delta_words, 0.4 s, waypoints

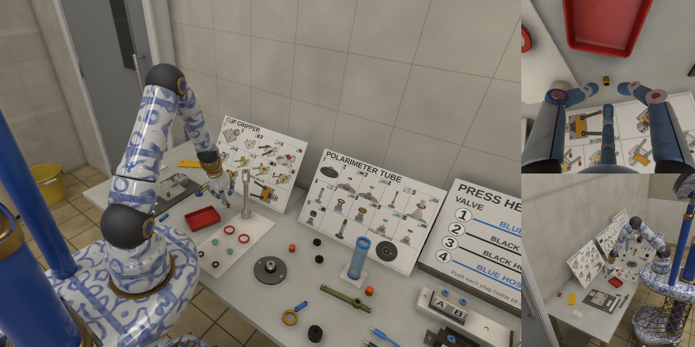R -126 767 944, 15 95 26, -25 -21 94, 34, tips 0 -25 147, 21 12 147, -22 13 146. Base. Camera 1631, 1 57 82, 100 -2 0

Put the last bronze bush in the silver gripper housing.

R right 10 down 43 away 10 cw 1 close 1t500500500i501500500m501500500 B500500500
